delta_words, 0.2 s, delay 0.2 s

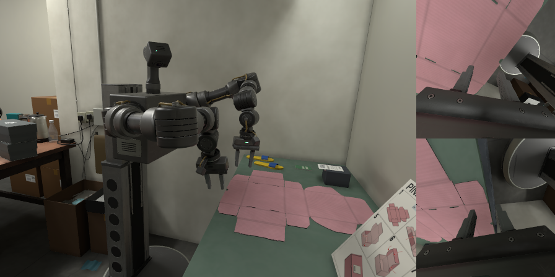R 43 393 881, 18 95 27, -96 12 24, 40. L 170 359 1048, -5 100 2, -100 -5 -4, 50. Base. Camera 493, 1 23 97, 100 -3 0

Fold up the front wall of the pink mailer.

R right 7 down 11 away 42 tipnear 7 cw 2 tipright 5 L right 57 down 34 away 16 tipaway 3 ccw 36 tipleft 1 B500500500
